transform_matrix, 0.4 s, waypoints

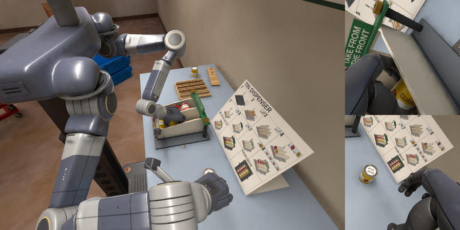R 336 -441 240, -1 0 -100, 86 50 -1, 58, tips 15 10 124, 23 83 125, 7 83 125, -10 40 66, -21 40 60. L 327 8 70, 3 38 -92, -100 0 -4, 59, tips 15 -10 125, 24 -84 125, 6 -84 126, -10 -43 56, -22 -41 51. Base. Camera 247 -596 720, 9 71 -69, 98 -17 -5
right matrix: -0.503 0.864 -0.009 0.336 0.864 0.503 0.004 -0.441 0.008 -0.006 -1.000 0.240; gripper: 0.058; thumb: 0.015 0.010 0.124; index: 0.023 0.083 0.125; middle: 0.007 0.083 0.125; ring: -0.010 0.040 0.066; little: -0.021 0.040 0.060
left matrix: 0.016 -0.999 0.032 0.327 -0.924 -0.003 0.384 0.008 -0.383 -0.035 -0.923 0.070; gripper: 0.059; thumb: 0.015 -0.010 0.125; index: 0.024 -0.084 0.125; middle: 0.006 -0.084 0.126; ring: -0.010 -0.043 0.056; little: -0.022 -0.041 0.051
base: 0.000 0.000 0.000

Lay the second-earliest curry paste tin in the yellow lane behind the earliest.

right gripper: 0.059
left matrix: 0.016 -0.999 0.032 0.327 -0.924 -0.003 0.383 0.008 -0.383 -0.035 -0.923 0.070; gripper: 0.083; thumb: 0.016 0.004 0.124; index: 0.024 -0.094 0.125; middle: 0.006 -0.095 0.126; ring: -0.010 -0.040 0.065; little: -0.021 -0.040 0.058
